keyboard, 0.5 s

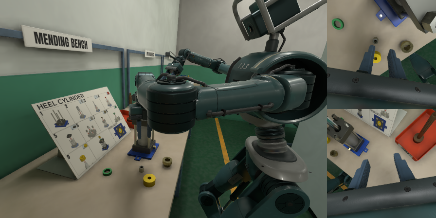R 14 121 939, -54 77 -33, -52 0 86, 49. L -61 283 559, 0 100 0, 94 0 34, 27. Base. Camera 430, 2 30 95, 100 -5 0

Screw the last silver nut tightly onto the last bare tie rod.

L> a3 f35 s19 q20
